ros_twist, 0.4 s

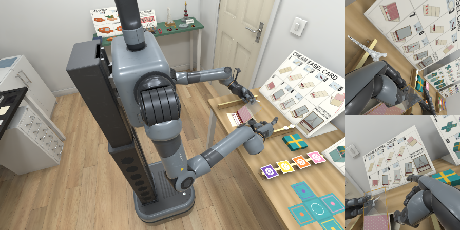R 582 -89 66, 23 87 -43, 97 -23 3, 56, tips 19 28 124, 32 134 105, 6 67 124, -17 99 121. L 621 38 94, -8 -100 2, -77 7 63, 0, tips 17 -40 123, 24 -54 124, 6 -53 124, -13 -42 60. Base. Camera 38 -568 778, 13 68 -72, 96 -26 -8

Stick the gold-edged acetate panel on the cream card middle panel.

right_twist: {linear: {x: -0.009, y: 0.090, z: 0.010}, angular: {x: 0.07, y: -0.11, z: -0.29}}
right_gripper: {position: 0.056}
right_thumb: {thumb_x: 0.000, thumb_y: 0.000, thumb_z: 0.000}
right_index: {index_x: 0.000, index_y: 0.000, index_z: 0.000}
right_middle: {middle_x: 0.000, middle_y: 0.000, middle_z: 0.000}
right_ring: {ring_x: 0.000, ring_y: 0.000, ring_z: 0.000}
left_twist: {linear: {x: 0.000, y: 0.000, z: 0.000}, angular: {x: 0.00, y: 0.00, z: 0.00}}
left_gripper: {position: 0.000}
left_thumb: {thumb_x: 0.000, thumb_y: 0.000, thumb_z: 0.000}
left_index: {index_x: 0.000, index_y: 0.000, index_z: 0.000}
left_middle: {middle_x: 0.000, middle_y: 0.000, middle_z: 0.000}
left_ring: {ring_x: 0.000, ring_y: 0.000, ring_z: 0.000}
cmd_vel: {linear: {x: 0.000, y: 0.000}, angular: {z: 0.000}}
